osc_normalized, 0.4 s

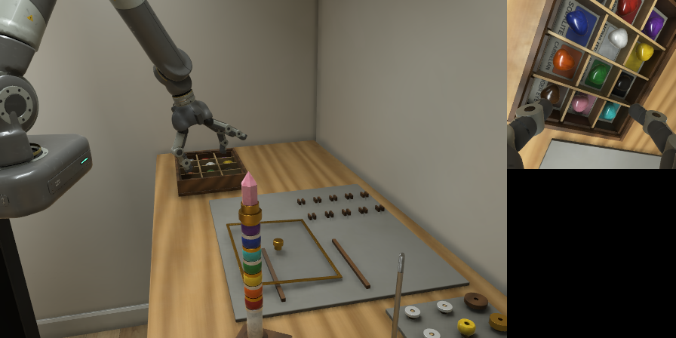R 377 431 96, 22 16 -96, 79 55 27, 100, tips 0 -63 176, 30 123 159, 0 60 178, -30 125 156. Base. Camera 555 -752 486, -3 94 -35, 100 2 -3

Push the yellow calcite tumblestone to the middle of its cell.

[0.035, 0.078, 0.086, -0.008, 0.009, -0.693, -0.31, 0.000, 0.001, 0.007, 0.000, 0.000, 0.000, 0.000, 0.000, 0.000, 0.000, 0.000, 0.000, 0.000, 0.000, 0.000]
